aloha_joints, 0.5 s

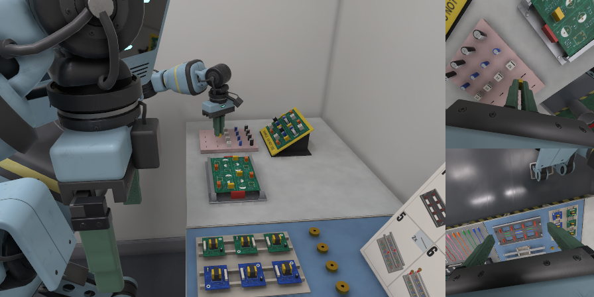R joints 47 128 29 103 140 -114 30, 317 -385 347, 0 0 -100, 0 100 0, 110. L joints 136 73 -87 104 -84 101 -25, 484 431 72, 1 0 -100, -83 -55 -1, 7. Torso joints 258. Base. Camera 392 -643 570, 9 88 -47, 100 -10 1
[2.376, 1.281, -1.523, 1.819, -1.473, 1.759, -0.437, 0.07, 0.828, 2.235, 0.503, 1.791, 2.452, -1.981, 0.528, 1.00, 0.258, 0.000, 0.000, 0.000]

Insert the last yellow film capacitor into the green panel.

[2.406, 1.007, -1.561, 1.942, -1.405, 1.695, 0.680, 0.00, 0.829, 2.238, 0.506, 1.784, 2.455, -1.986, 0.525, 1.00, 0.255, 0.000, 0.000, 0.000]
